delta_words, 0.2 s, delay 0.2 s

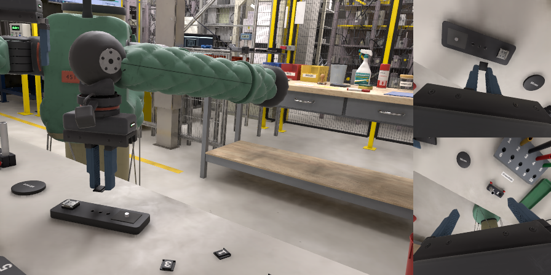R -399 41 731, 0 100 0, -99 0 -16, 110. L -169 234 560, 1 100 1, -98 1 18, 17. Camera 1102, 1 25 97, 100 -6 0

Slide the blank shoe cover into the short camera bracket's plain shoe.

R right 0 tipaway 0 L left 35 down 13 away 1 cw 4 close 8
